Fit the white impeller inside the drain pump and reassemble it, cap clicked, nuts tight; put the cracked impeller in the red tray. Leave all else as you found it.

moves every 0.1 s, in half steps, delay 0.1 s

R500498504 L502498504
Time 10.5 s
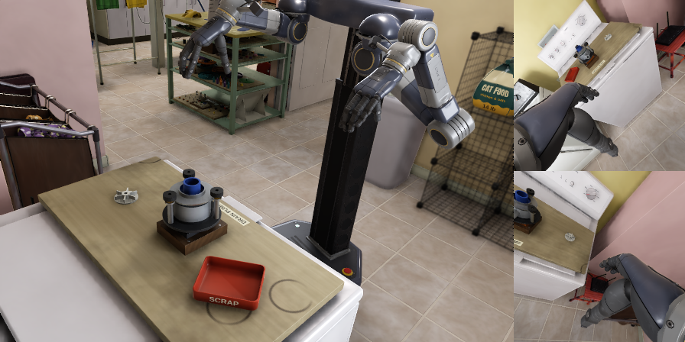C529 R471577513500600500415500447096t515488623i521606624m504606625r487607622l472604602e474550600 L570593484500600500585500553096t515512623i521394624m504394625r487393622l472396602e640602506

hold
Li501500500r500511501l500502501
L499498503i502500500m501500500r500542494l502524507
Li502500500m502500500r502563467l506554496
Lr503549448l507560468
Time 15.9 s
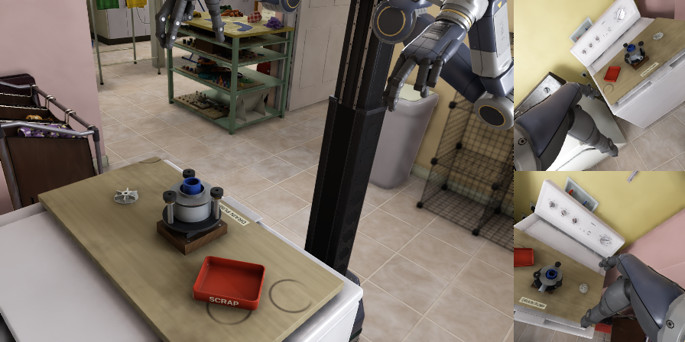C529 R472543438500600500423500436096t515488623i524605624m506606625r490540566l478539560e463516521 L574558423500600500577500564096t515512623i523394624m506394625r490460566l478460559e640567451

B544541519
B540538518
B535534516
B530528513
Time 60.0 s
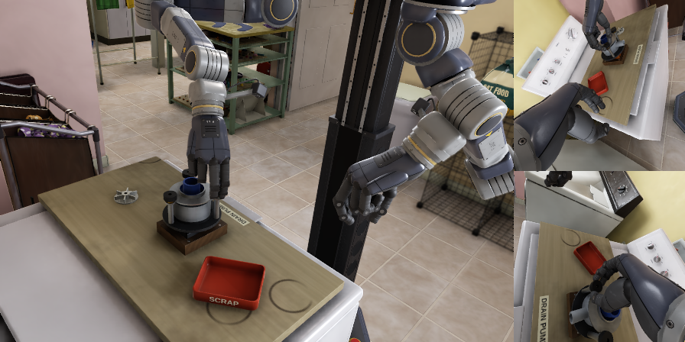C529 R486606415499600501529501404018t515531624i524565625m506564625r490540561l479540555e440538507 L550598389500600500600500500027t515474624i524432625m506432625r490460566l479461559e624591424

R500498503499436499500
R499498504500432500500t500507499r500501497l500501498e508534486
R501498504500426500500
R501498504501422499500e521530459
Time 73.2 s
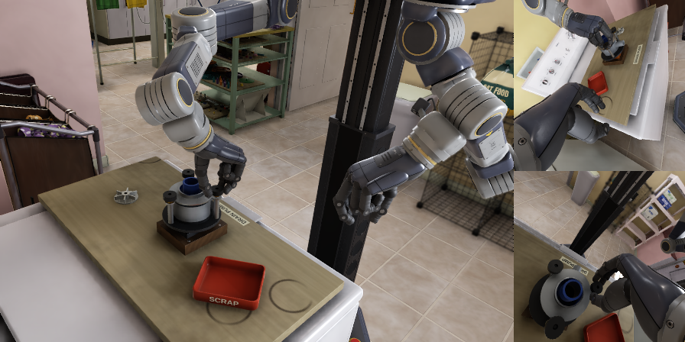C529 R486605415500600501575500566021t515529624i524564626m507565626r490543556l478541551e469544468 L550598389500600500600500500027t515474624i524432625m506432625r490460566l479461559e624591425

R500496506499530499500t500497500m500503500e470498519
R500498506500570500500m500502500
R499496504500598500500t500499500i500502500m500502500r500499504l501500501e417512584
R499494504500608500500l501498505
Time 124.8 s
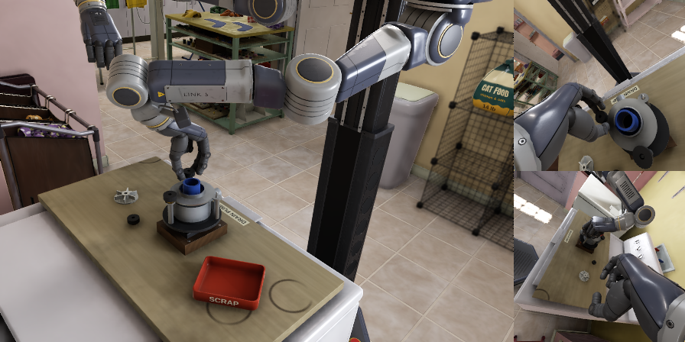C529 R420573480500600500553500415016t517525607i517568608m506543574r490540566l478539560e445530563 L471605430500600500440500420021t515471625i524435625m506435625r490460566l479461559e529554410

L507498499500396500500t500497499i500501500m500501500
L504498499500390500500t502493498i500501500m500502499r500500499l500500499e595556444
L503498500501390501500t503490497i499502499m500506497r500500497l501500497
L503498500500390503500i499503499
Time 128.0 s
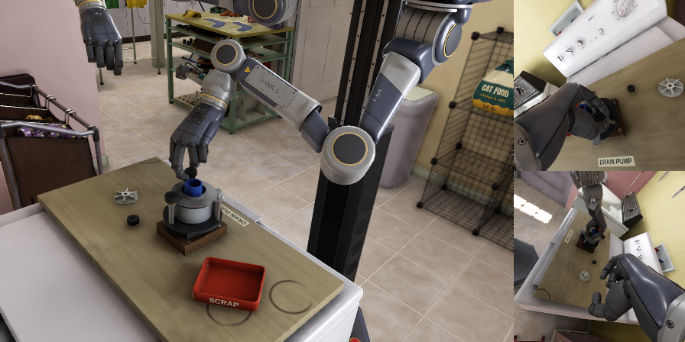C529 R420573479500600500553500415016t517525607i517568608m506543574r490540566l478539560e445530563 L471605430499600499551501586017t517469624i523441624m506433626r490457556l478458551e546583413

L506498500500534497500t499504499i500496500m500497499
L504498499501576499500t499503500i500496500m500497500
L506496497501602499500m500499500e572502450
L506496500500610500500m500501500
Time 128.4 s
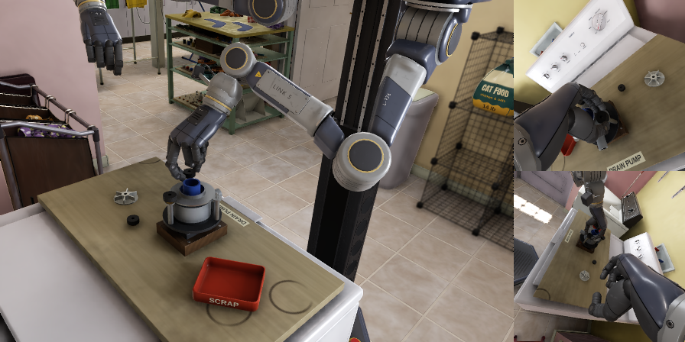C529 R420573479500600500553500415016t517525607i517568608m506543574r490540566l478539560e445530563 L471605430501600500585499553025t516473624i524436624m506430625r490457556l478458551e556583406

L504496501500610500500e558484456
L503496503501608501500
L501496504501606501500
L501496501501606501500i499503500
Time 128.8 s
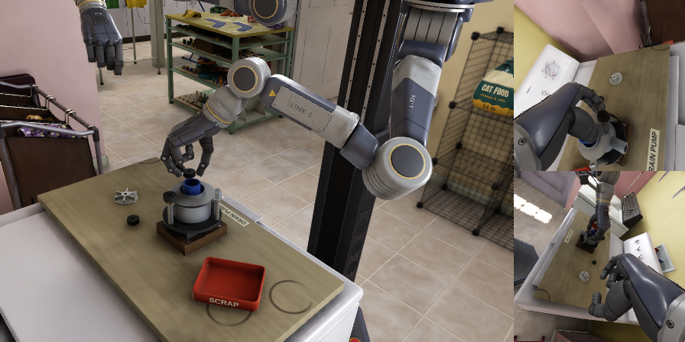C529 R420573479500600500553500415016t517525607i517568608m506543574r490540566l478539560e445530563 L471604430501600499597499475025t516473624i524435625m506431625r490457556l478458551e565579398

L501498499503606503500t500501500i500501500
L503498500503608503500i500499500r500501501l500501501
L503498500501610501500
L501500501501610501500
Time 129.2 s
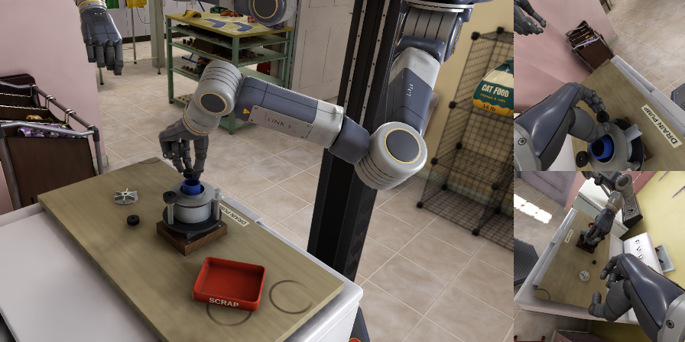C529 R420573479500600500553500415016t517525607i517568608m506543574r490540566l478539560e445530563 L471604430500600499548499412026t516474624i523434625m506431625r490458557l478459552e554570397

L501500501501608501500
L503500500501608501500i500499500r500501504l501501504e403434539
L503502500500608500500t499501500i500498500
L501502499499608501500i500498501l500501502
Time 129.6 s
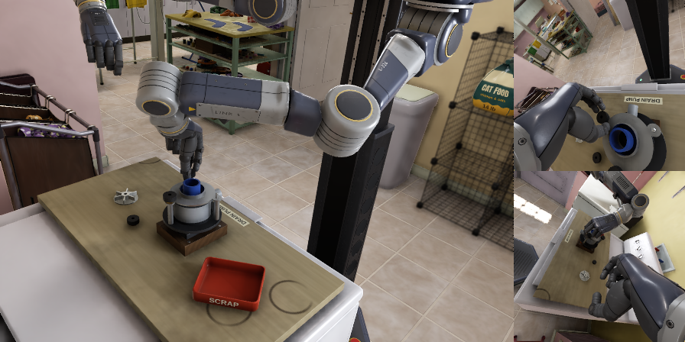C529 R420573479500600500553500415016t517525607i517568608m506543574r490540566l478539560e445530563 L471605430500600500467500405027t516474624i523433625m506431625r490459560l479460555e534557405

L503500500500588500500r500500502l500500502
L504500499500544500500r500500502
L506500497
Lr500500502l500500502
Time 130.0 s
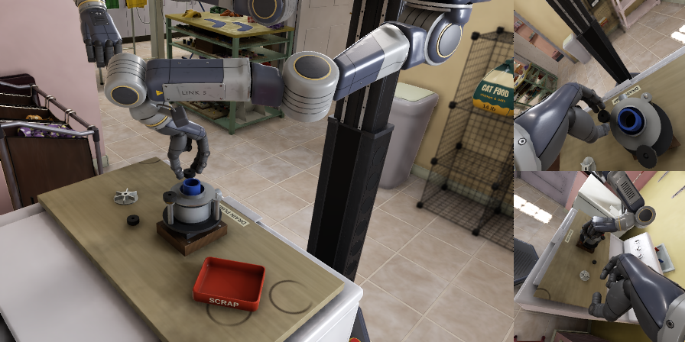C529 R420573480500600500553500415016t517525607i517568608m506543574r490540566l478539560e445530563 L470605430500600501433501426028t515474624i523432626m506431625r490459563l478460557e525552414

Lr500500502
Lr500500502
Lt500497500i500504500m501503500r500501502l501500501
Lt500496500i500506500m501505500
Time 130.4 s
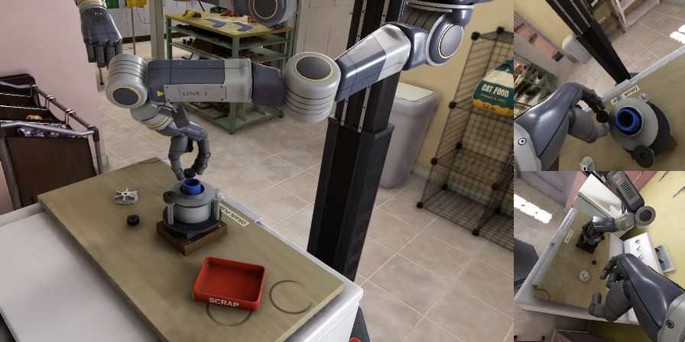C529 R420573479500600500553500415016t517525607i517568608m506543574r490540566l478539560e445530563 L471605430500600501433500426026t515474624i523433626m506432625r490459565l478461559e525552414

L506500500500492500500t500496500i500506500m500505500
L506500500500454500500t500496500i500501499m500505500
L506500500499414501500t500498500i500503499m500501500e565540435
L506498497499396501500t501494498i499504499m500501499r500500499l500500499
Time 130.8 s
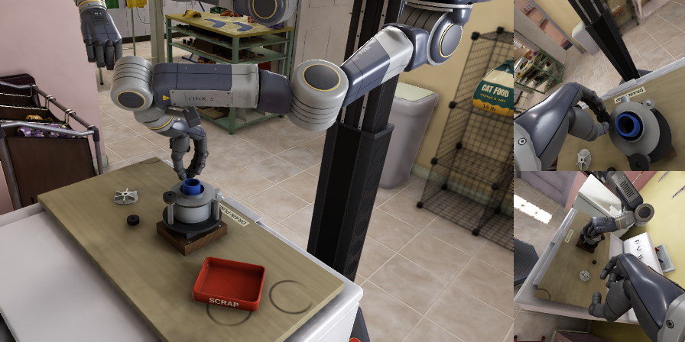C529 R420573479500600500553500415016t517525607i517568608m506543574r490540566l478539560e445530563 L471605430500600500462500408020t515471625i524436625m507437626r490460566l479461559e533557407

L507498499500392500500t502490497i499506499m500503498r500500497l500500497
L506498500501390501500e596558457
L504498501501390501500i499507498m500505498r500500497l501500497
L504498501501392501500i499508498r500500497
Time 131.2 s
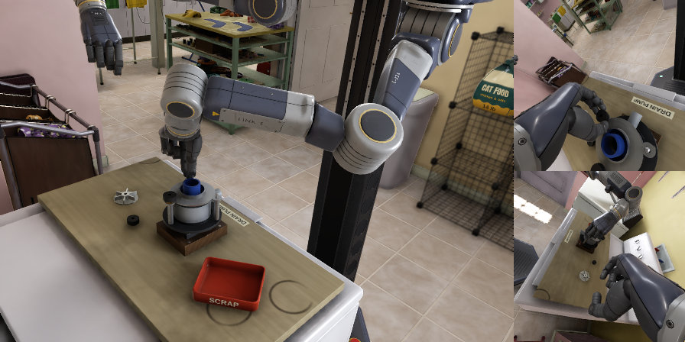C529 R420573479500600500553500415016t517525607i517568608m506543574r490540566l478539560e445530563 L471605430500600499542499409018t515470624i524436626m507437625r490460563l479461556e554569397

L504498501500396500500r500500497l501499498
L504498501500398500500i499507498r500500497l500500498e548550514
L504498501500396500500
L504498501499396501500r500499497l500500498
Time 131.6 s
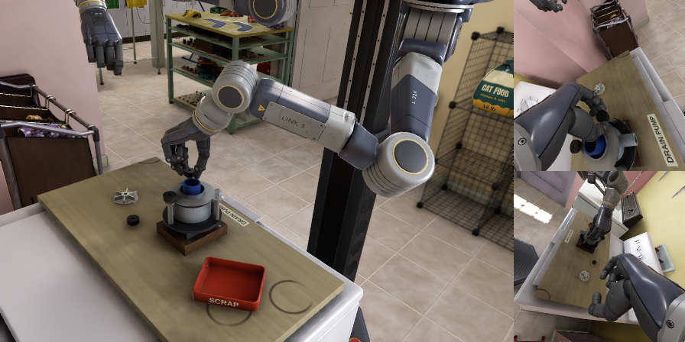C529 R420573479500600500553500415016t517525607i517568608m506543574r490540566l478539560e445530563 L471605430501600500594500467018t515470624i524437626m507437625r491460559l479460554e565580399

L504498501497396500500
L504498501499394499500
L503498500499392499500r499499499l500499499
L503498500497392500500e425494538
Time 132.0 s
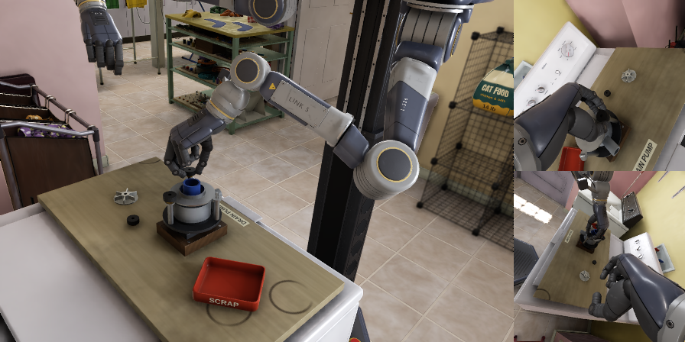C529 R420573479500600500553500415016t517525607i517568608m506543574r490540566l478539560e445530563 L471604430500600501589499545018t515470624i524437626m507438625r490459557l479460552e558585406

L503498500497390500500e415480540
L503496500497418500500t501491498m499503499r500498499l500499499
L504496501496464499500
hold
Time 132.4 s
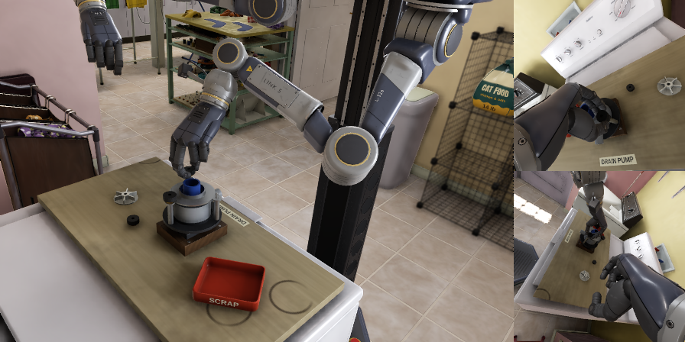C529 R420573479500600500553500415016t517525607i517568608m506543574r490540566l478539560e445530563 L471604430500600500551500586018t515470624i524437626m506438625r490457556l478458551e546582413

Lt501494499i499505499m500501500
L504500499500500500500r500500501l500500501
hold
hold
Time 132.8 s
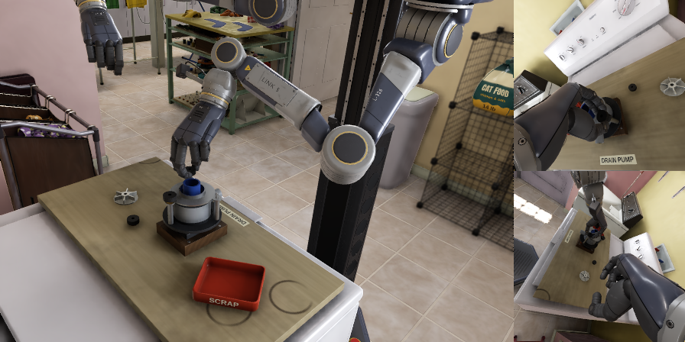C529 R420573479500600500553500415016t517525607i517568608m506543574r490540566l478539560e445530563 L471604430500600499550501586019t516471624i524437626m506437625r490457557l478458551e546582413

L503496500
L503492500
L503488500
L504488501
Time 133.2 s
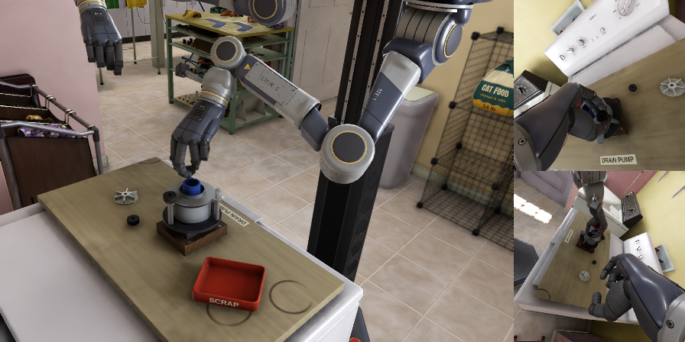C529 R420573479500600500553500415016t517525607i517568608m506543574r490540566l478539560e445530563 L471603430500600499550500586019t516471624i524437626m506437625r490457557l478458552e545581413

L504492501
hold
L503498500
hold
L504496499500502500500
